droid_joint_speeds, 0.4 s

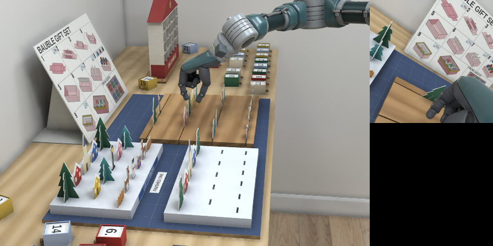R joints 81 47 -84 100 43 -74 72, 640 -172 128, 11 -2 -99, 97 -23 11, 9, tips 15 30 124, 15 64 126, 7 44 74, -10 41 66, -21 39 59. Torso joints 670. Base. Camera 498 1237 654, 11 -91 -39, -99 -11 -2

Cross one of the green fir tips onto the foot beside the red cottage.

[0.00, 0.33, 0.03, -0.27, 0.23, 0.41, -0.50, 0.91, 0.000, 0.000, 0.000, 0.000, 0.000, 0.000, 0.000, 0.000, 0.000, 0.000, 0.000, 0.000, 0.000, 0.000, 0.000, -0.003, 0.000, 0.000, 0.000]
